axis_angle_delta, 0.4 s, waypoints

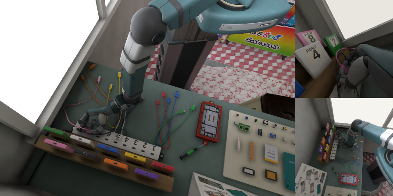R 322 -554 851, 82 -49 -30, -48 -87 12, 4, tips 19 33 107, 18 58 109, 6 45 63. Base. Camera 561 -414 1599, -42 15 -89, 20 98 7

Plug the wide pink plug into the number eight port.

position: 0.0 0.0 0.1; rotation: 0.97 -0.18 0.14 0.3; gripper: 0.4; thumb: -0.1 -0.1 -0.1; index: 0.0 0.4 -0.2; middle: 0.0 -0.1 1.1
base: 0.0 0.0 0.0
